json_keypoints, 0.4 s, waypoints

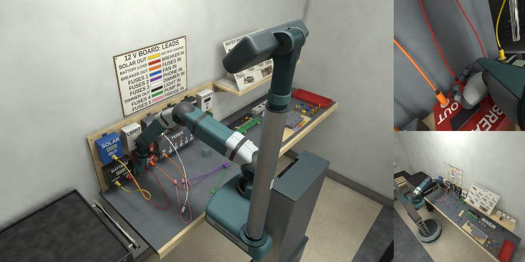R 689 61 895, 38 -55 -75, -8 79 -61, 1, tips 20 36 106, 19 58 108, 6 45 63. Base. Camera -320 700 1951, 57 -59 -57, -72 -69 0
{"arm": {"points": [643.4, 126.4, 985.3, 689.3, 52.6, 901.8, 687.7, 69.3, 888.8], "thumb": [19.6, 35.6, 105.8], "index": [19.4, 58.3, 107.5], "middle": [6.5, 45.4, 62.9]}, "base": [0.0, 0.0, 0.000]}

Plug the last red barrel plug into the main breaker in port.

{"arm": {"points": [647.4, 125.6, 985.6, 695.2, 52.7, 902.5, 693.8, 68.5, 890.3], "thumb": [19.6, 50.0, 98.1], "index": [21.3, 43.3, 98.5], "middle": [6.5, 44.5, 62.8]}, "base": [-0.8, 0.0, 0.000]}
